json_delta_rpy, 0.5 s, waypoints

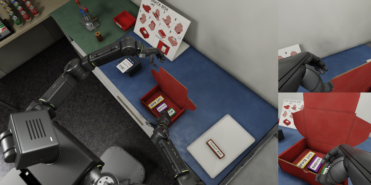R 484 -144 960, 11 56 -82, 98 -19 0, 24, tips 12 21 105, 18 57 105, 3 58 105, -10 58 102, -23 60 92. L 664 -25 1167, -9 -49 -87, -98 19 0, 28, tips 13 -19 104, 18 -60 105, 3 -60 105, -11 -60 102, -23 -62 92. Base. Camera 223 -360 1979, 27 35 -90, 61 -78 -12

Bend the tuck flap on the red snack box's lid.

{"right": {"position": {"x": 1.0, "y": 8.3, "z": -33.9}, "rotation": {"roll": -0.2, "pitch": 0.4, "yaw": 0.0}, "index": {"index_x": 0.0, "index_y": -0.1, "index_z": 0.0}, "middle": {"middle_x": 0.0, "middle_y": -0.1, "middle_z": 0.0}, "ring": {"ring_x": 0.0, "ring_y": -0.1, "ring_z": 0.0}, "little": {"little_x": 0.1, "little_y": -0.1, "little_z": 0.0}}, "left": {"position": {"x": -5.1, "y": -29.0, "z": -47.9}, "thumb": {"thumb_x": 0.1, "thumb_y": 0.3, "thumb_z": 0.1}, "index": {"index_x": 0.7, "index_y": 0.1, "index_z": 0.3}, "middle": {"middle_x": -0.3, "middle_y": -0.1, "middle_z": 0.0}, "ring": {"ring_x": 0.0, "ring_y": -0.6, "ring_z": 0.0}, "little": {"little_x": 0.1, "little_y": -0.6, "little_z": 0.0}}, "base": {"forward": 0.0, "left": -0.1, "turn_left": 0.0}}
